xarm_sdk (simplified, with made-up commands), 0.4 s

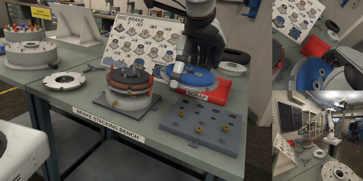R 472 -388 1042, -1 1 -100, 96 -28 -1, 136, tips 26 -23 170, 30 164 166, 5 161 171, -19 159 167, -40 156 140. Base. Camera -93 -377 1264, 86 22 -46, 28 -96 7
arm.set_servo_cartesian([472.2, -387.9, 1042.2, -179.4, -0.4, 74.0])
arm.set_gripper_position(850)
arm.move_thumb(25.7, -22.9, 170.1)
arm.move_index(29.7, 163.6, 165.7)
arm.move_middle(5.2, 160.6, 171.3)
arm.move_ring(-18.8, 158.8, 167.2)
arm.move_little(-40.4, 155.9, 139.9)
base.move(0.0, 0.0, 0.0)

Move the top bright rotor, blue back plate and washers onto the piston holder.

arm.set_servo_cartesian([453.9, -447.8, 983.5, -179.8, -0.3, 80.4])
arm.move_thumb(23.2, 14.3, 176.3)
arm.move_index(28.9, 143.7, 172.0)
arm.move_middle(6.1, 147.4, 173.0)
arm.move_ring(-18.1, 153.6, 168.8)
base.move(0.0, -0.1, 0.0)
